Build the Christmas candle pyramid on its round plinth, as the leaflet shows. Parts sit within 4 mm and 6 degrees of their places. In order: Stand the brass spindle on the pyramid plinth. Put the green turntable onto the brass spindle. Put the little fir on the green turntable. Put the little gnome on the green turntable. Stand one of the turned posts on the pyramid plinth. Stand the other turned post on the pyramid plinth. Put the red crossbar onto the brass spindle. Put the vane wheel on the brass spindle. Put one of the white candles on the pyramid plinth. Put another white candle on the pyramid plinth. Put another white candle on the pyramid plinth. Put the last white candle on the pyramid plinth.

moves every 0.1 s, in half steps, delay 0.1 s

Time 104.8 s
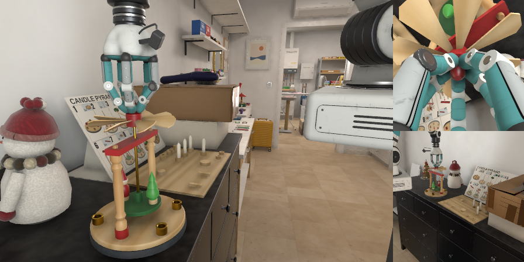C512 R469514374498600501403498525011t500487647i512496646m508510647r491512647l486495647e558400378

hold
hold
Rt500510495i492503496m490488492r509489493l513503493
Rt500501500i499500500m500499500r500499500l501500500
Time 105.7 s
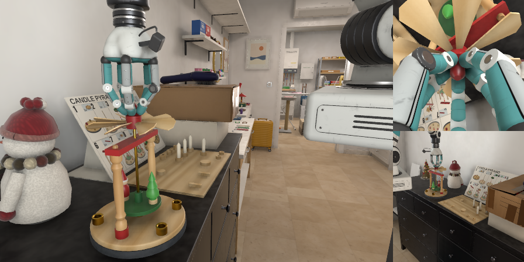C512 R469514374498600501403498525016t500484647i514496646m509512647r489514647l483495647e558400378

Rt500491499i508497500m506508499r495507499l492497499
Rt500491500m505507500
Rt500495501i506498501r498504501l496499501
Rr500501501l499500501
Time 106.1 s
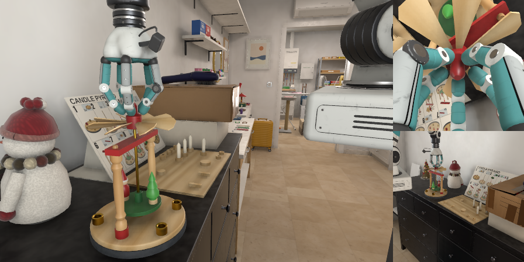C512 R469514374498600501403498525032t500476646i521493646m514519646r485519646l477492646e558400378

hold
R504492502t500501500
R504474502
R506462508501502502500
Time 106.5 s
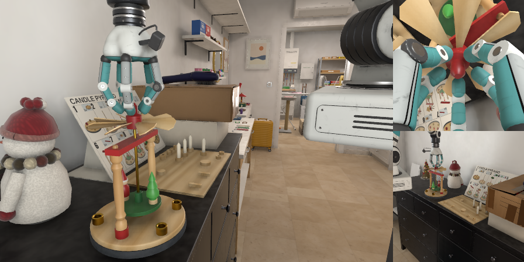C512 R469512374498600501403498525032t500476647i523493647m514520646r486519647l477492647e559399378

R508464519503504500500
R514472541505508496500
R516478565507514496500
R520488585509518495500
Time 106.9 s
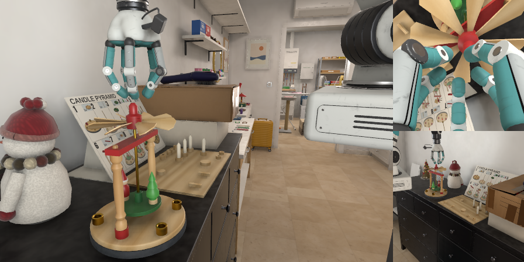C512 R472505382499600505405498531032t500476647i523493647m514520646r486519647l477493647e563397380

R522502597510520497500
R518516601512520495500
R515526600513522494500
R513534599515524495500
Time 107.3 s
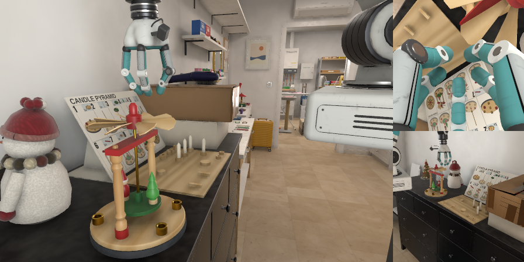C512 R475507404505599512411499545032t500476647i523493647m514520646r486519647l477493647e561398384

R515538598516524497500
R515544598516522497500
R512546595517522499500
R511548593518524500500
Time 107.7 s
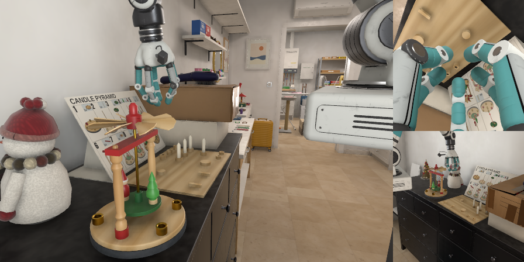C512 R478516425510597522420495560032t500476647i523493647m514520646r486519647l477493647e555402390

R513550592518524500500
R513552592517522501500
R513552592517522501500
R514554590517522501500
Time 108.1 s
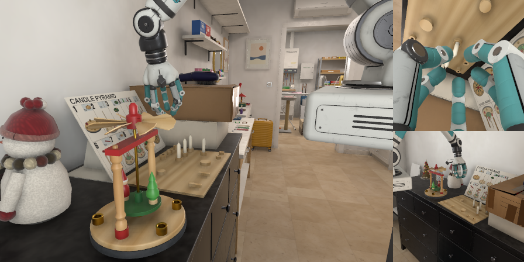C512 R480527445515594531431487572032t500476647i523493647m514520646r486519647l477493647e547408398

R514554590517520501500
R516556589517518504500
R514558588517516504500
R516562578515516503500
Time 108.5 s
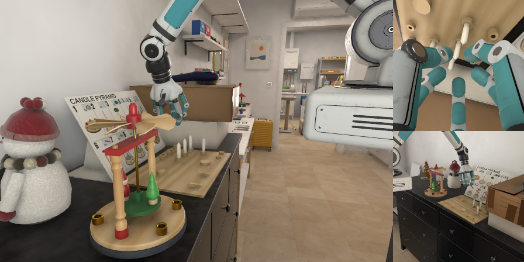C512 R483539465519590539442478579032t500476647i523493647m514520646r486519647l477493647e540416407

R515564564513514502500
R511560543510508502500
R505550522505504503500
R504534507
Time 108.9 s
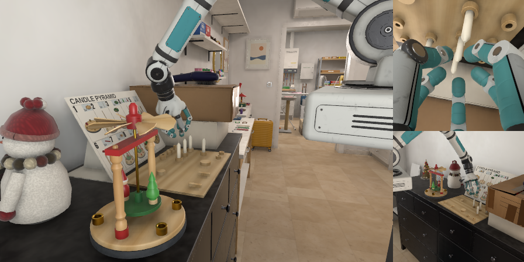C512 R485551475521588543449472581032t500476647i523493647m514520646r486519647l477493647e535424413

R503516500501500502500
hold
hold
R503502500
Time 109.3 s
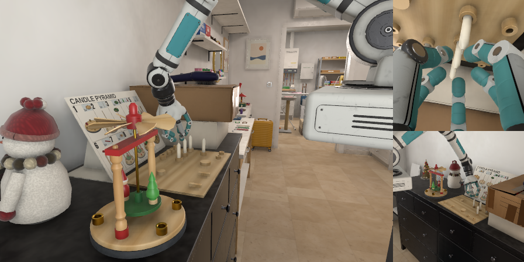C512 R485553475521587544449471581032t500476647i523493647m514520646r486519647l477493647e534425413

R503512503t500501500i499500500r501499500l501500500
R503528503t500505498i495502498m497496498r504495497l506502497
R503546503t500502500i499500500m499499500r501499500l502501500
R501558502t500502499i498501499m498498499r502497499l503501499
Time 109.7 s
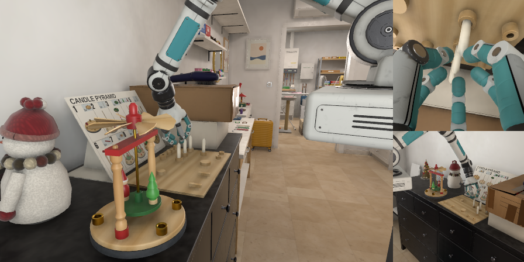C512 R485558475521587544449471581026t500479646i520493646m513518646r488517646l480494645e532429415

R501558502t500499501i501500501m500500501r499501501l499500501
R503546500
R503528500
R503512500
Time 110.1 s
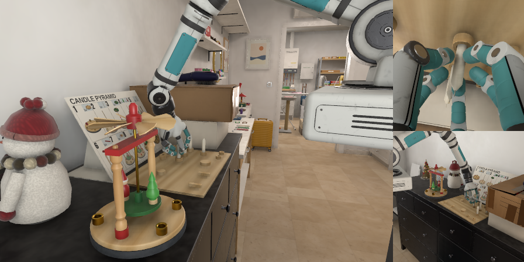C512 R485568475521587544449471581027t500478647i521493647m513518647r488517646l480494646e528435417

hold
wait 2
Rt500504500i497501500m498497500r502498500l503501500
Rt500506500i495501500m497496500r503496500l504501500
Rm497496500l504501500
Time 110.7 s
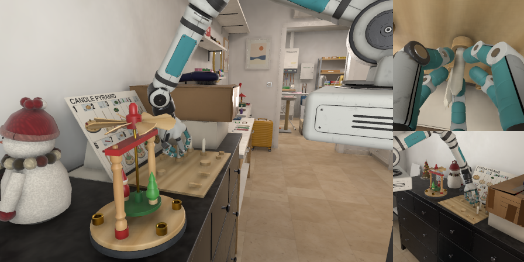C512 R485568475521587544449471581025t500480647i520494647m512517647r488517647l481494646e528435417

Rt500506500i495502500m497496500r503496500l505501500
Rt500506500i495502500m497496500r503496500l504501500
Rt500506500i495502500m497496500r503496500l505501500
Rt500501500i494502500m497495500r500499500l505502500
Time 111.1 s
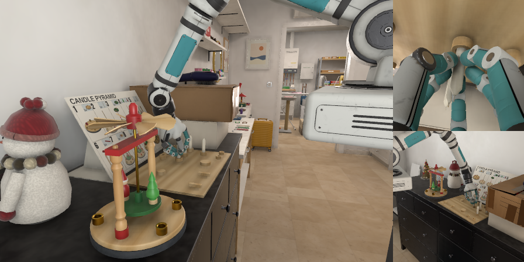C512 R485568475521587544449471581014t500487647i515495647m509512647r491513647l485495647e528435417

Rt500500499i499500499m499499499l505502500
Rt500505497i495501497m497496497r503495497l503501498
Rt500511495i489503493m494491493r508489493l510503493
Rt500515493i482506489m490485490r512484489l516505489
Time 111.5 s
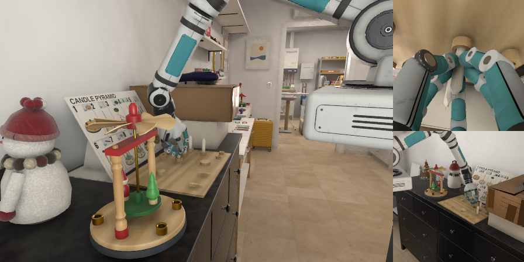C512 R485568475521588544449471581012t500487647i514495647m508511647r491513647l487496647e528435417

Rt500515492i481507488m488484488r512483488l518506488
R503494500
R504482502
R502468499i482506489
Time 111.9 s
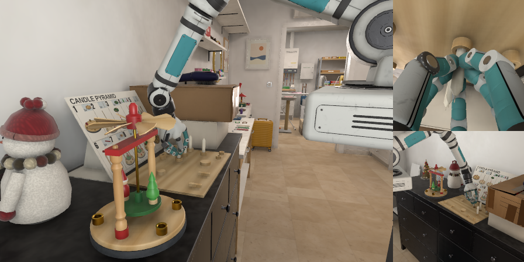C512 R485567475520588544449472581010t500489647i512496646m508511647r492512647l488496646e529434416

R497454497
R488438486498500504500
R478426471498498510500
R469418461498498513500
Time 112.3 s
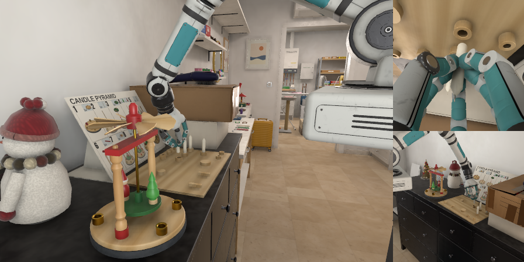C512 R483556473518588543449471581009t500489647i512496646m507511647r492512647l489496646e533425412

R464414452498498513500
R460416447496498514500
R458420444495496515500
R456422443495496515500
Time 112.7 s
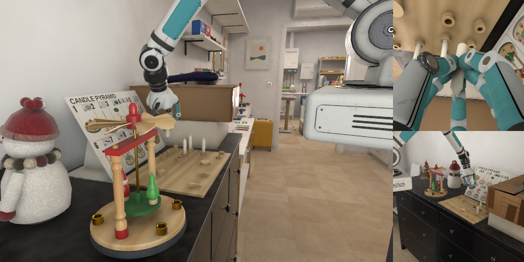C512 R474537462508590542451467581009t500489647i512496646m507511647r492512647l489496646e540414404

R457424440495498515500
R455428435496498517500
R456432433496496517500
R454434431496496514500
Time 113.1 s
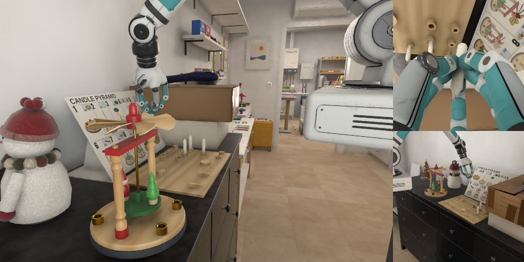C512 R463521448496592539453464580009t500489647i512496646m507511647r492512647l489496646e547408396

R453438427496498511500
R452444422496498511500
R452448420498498510500i484506489m490483488
R454456415497502508500
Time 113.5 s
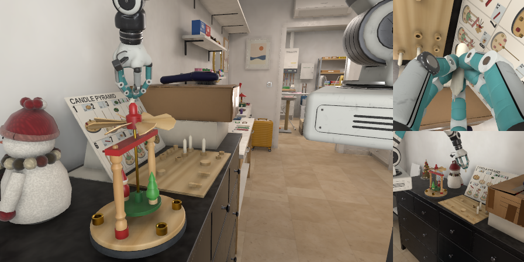C512 R452508432487592537455462580009t500489647i512496646m507511647r492512647l489496646e549405389

R455464410495508507500
R455474407494512505500
R458484404491516502500
R461496402490520501500
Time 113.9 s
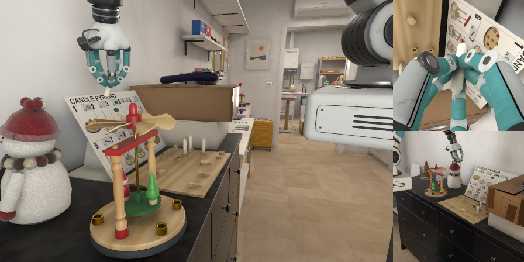C512 R441501412486593535462463584009t500489647i512496646m508511647r492512647l489496646e544408383

R465510401489522499500
R471526401489524496500
R478542406489526493500
R484556411491528492500
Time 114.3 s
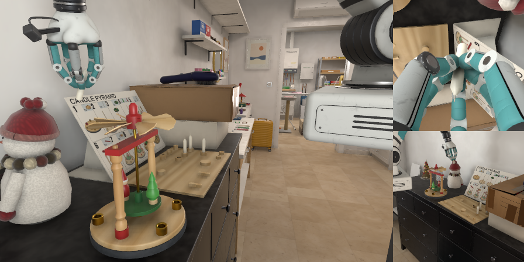C512 R433504390494595529476470592009t500489647i512496646m508511647r492512647l489496646e534416376

R491568418491528492500
R497578426492528491500
R506586437492528488500
R513594447494528487500
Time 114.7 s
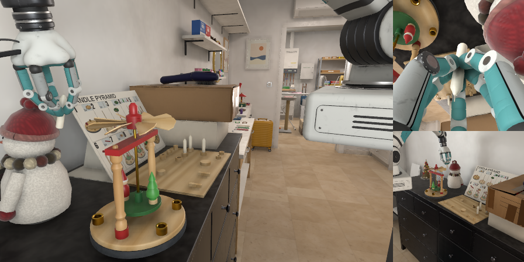C512 R431519373507597524495476597009t500489647i512496646m508511646r492512647l489496646e523430370

R517600459494526487500
R527602469495526485500
R537602482495524485500
R546594495498522486500
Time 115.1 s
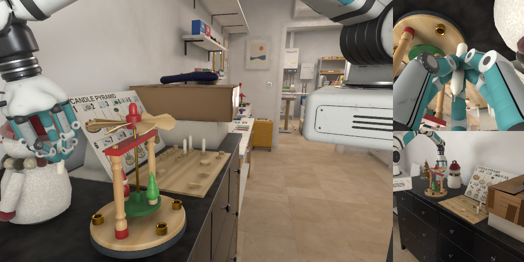C512 R436541364522596518512479597009t500489647i512496646m508511646r492512647l489496646e515443367

R553580507498520486500
R553558513498516488500
R544534515498510494500
R530516511499506498500
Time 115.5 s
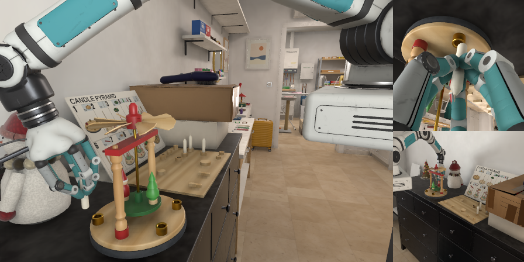C512 R446556365533594513523479595009t500489647i512496646m508511646r492512647l489496646e514446369

R515506505
hold
Ri484507490r510484489l517506488
hold
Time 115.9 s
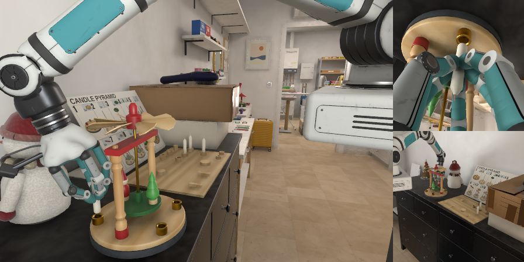C512 R449557366533594512524479595009t500489647i512496646m508511646r492512647l489496646e514446369

R503502503499500498500
R504506505497500497500
R504510505496500498500
R503508503
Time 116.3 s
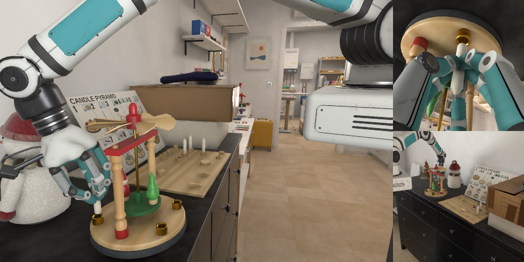C512 R449558367535593511524480595009t500489647i512497647m508511647r492512647l489496646e514447370

R503508500
R503510500
R503512500
R503514500
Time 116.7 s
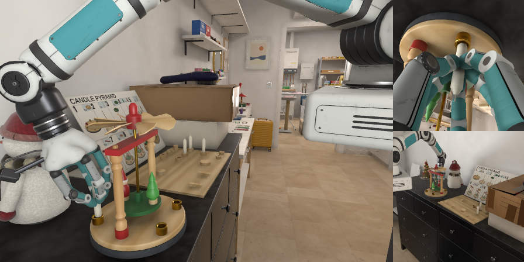C512 R449560367535593510524481595009t500489647i512497647m508511647r492512647l489496646e513448370

R503516500
R504516502
R504512502
hold
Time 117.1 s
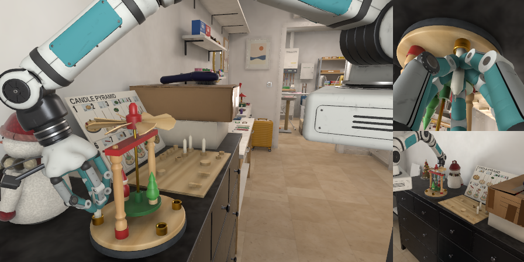C512 R449563366534593510524481595009t500489647i512496647m508511647r492512647l489496646e512450370

hold
R504502502
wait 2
Rt500511494i488505493m492487492r507488493l513504492
Rt500504498i496502498m497495498r503496498l505502498
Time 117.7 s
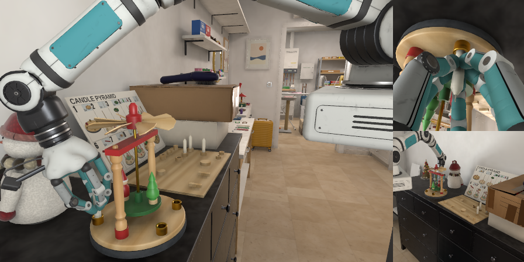C512 R449564366534593510524481595009t500489647i512496647m508511647r492512647l489496646e512450370

Rt500499500i501500500m500501500r500501500l499500500
hold
Rm501501499r500500499
Rt500499499i501500499r499500499l499500499
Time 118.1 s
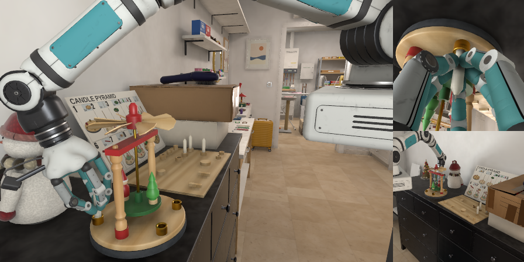C512 R449564367534593510524481595013t500487647i514496647m508513647r491513647l487496646e512450370

Rt500497499i503499499m502502499r498502499l497499499
Rt500491500i507498500m504505500r496505500l493498500
R503500500t500490500i510497500m505506500r495507500l491497501
Rt500493500i506498500m503504500r496504500l494498501
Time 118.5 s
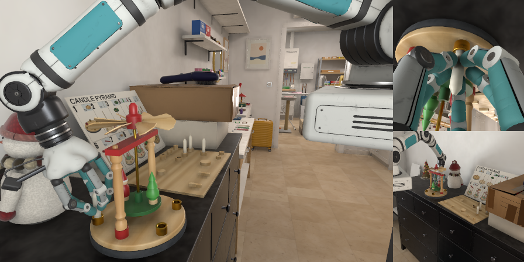C512 R449564367535593510524481595024t500480647i519494646m512516646r488517647l482494646e512450370

Rr499501500
Ri500500501
R501496502t500501500
R496480498
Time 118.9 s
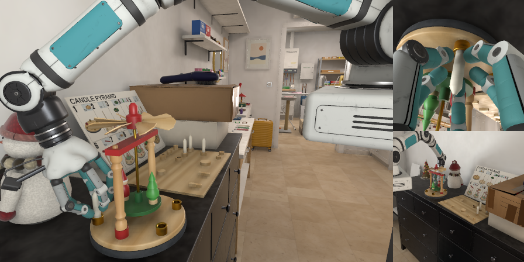C512 R449563367535593510524481595029t500477647i522493647m513518646r487518647l479493647e512450370

R489462496i499500500
R485456495
R485462497
R482476507494496502500
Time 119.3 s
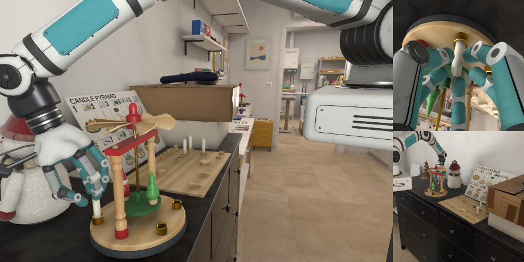C512 R445555366534593510524481595028t500478647i521493647m513518646r487518647l479493647e513449370

R481490521488490502500
R490502538483484504500
R503512553477482507500
R520518570472480511500
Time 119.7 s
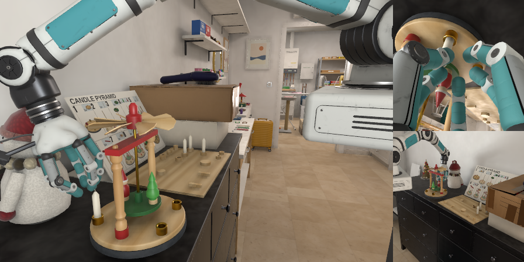C512 R442555373531595502515493599028t500478647i521493647m513518646r487518647l479493647e513447376

R533524585471480512500
R542524596472484511500
R547520602475488508500
R550512605482496507500
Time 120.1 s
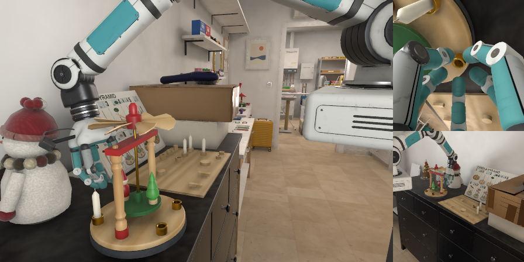C512 R450560392524596486502514599028t500478647i521493647m513518646r487518647l479493647e517440390

R551506603488502505500
R554504604493504504500
R554500601495506504500
R554498601498510501500
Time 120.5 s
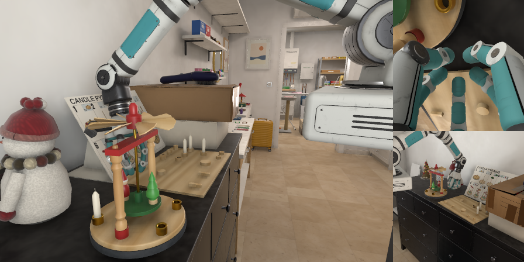C512 R461561414520595478504521598028t500478647i521493647m513518646r487518647l479493647e522436403

R556494602502514496500
R557492601503518492500
R556490600505520488500
R557490598508522485500
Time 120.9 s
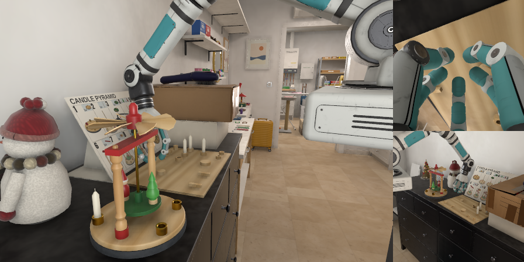C512 R473559436522595477517519597028t500478647i521493647m513518646r487518647l479493647e528434414

R557488598510524484500
R559486597513526481500
R559484597516526479500
R559482594519524479500
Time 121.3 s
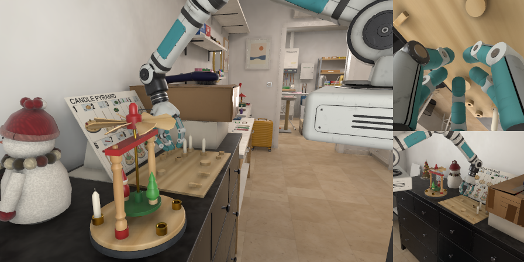C512 R485556457531593480537507592028t500478647i521493647m513518646r487518647l479493647e532436423

R559480594520522480500
R559480594521518482500
R559478591523516481500
R558478587523512483500
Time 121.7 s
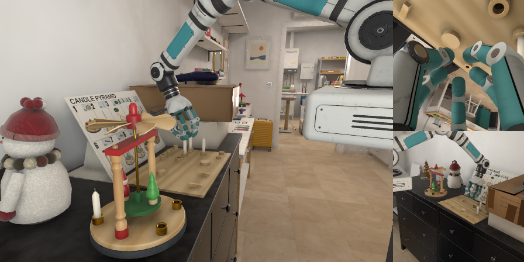C512 R498551477542590489551488585028t500478647i521493647m513518646r487518647l479493647e536437430

R555482580521508487500
R546492563516506491500
R536506545513504494500
R522522526
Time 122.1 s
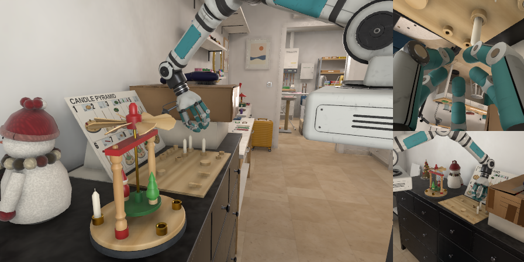C512 R508549492547588497554474580028t500478647i521493647m513518646r487518647l479493647e539438434

R509530511506500498500
R504522505
hold
R502500499
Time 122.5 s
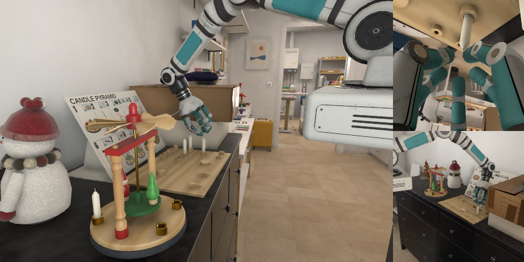C512 R509553494549587499554471579028t500478647i521493647m513518646r487518647l479493647e539441436

hold
hold
hold
R502502499
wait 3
R500518500
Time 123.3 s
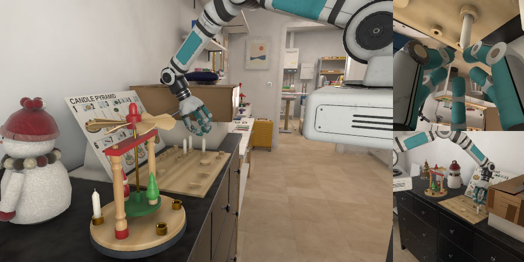C512 R509553493548587499554471579028t500478647i521493647m513518646r487518647l479493647e539441435

R500538500500498500500
R500556500
R503560500
R503552500
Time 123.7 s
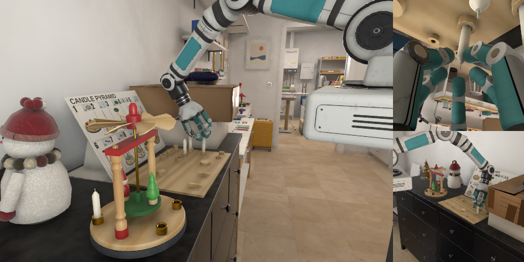C512 R509562493549587499553471580028t500478647i521493647m513518646r487518647l479493647e536447437

R503538500
R502520499
hold
hold
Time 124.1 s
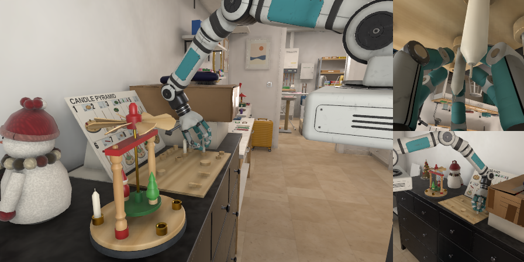C512 R509568494549587499553471580028t500478647i521493647m513518646r487518647l479493647e536451438

hold
Rt500502500i498501500m500499501r501499500l502501500
Rt500505500i495502500m498497501r503496500l505502500
Ri495502500
Rt500505500i494502500m496495500r503496500l505501500
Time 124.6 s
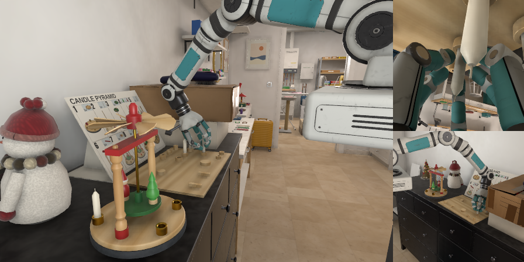C512 R509568494549587499553471580022t500482647i518495647m512516647r489516647l482494647e536451438

Rt500505500i494502499m496495499r503496500l505501500
Rt500505500i494502499m496495499r503496500l505501500
Rt500505500i494502500m496495500r503495500l505502500
Rt500502500i499500500m497496500r500499500
